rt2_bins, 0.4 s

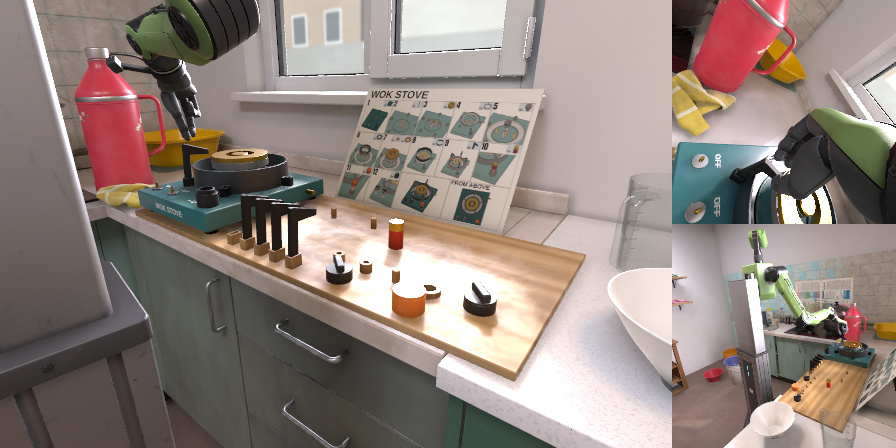R 500 -406 987, -2 -17 -99, 89 -46 6, 18, tips 14 31 125, 24 64 126, 6 64 125, -10 42 61. Base. Camera -401 -90 1097, 72 -59 -35, -64 -77 -2

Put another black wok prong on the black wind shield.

0 104 126 128 129 115 128 204 129 128 128 128 128 128 128 128 128 128 127 132 128 128 128
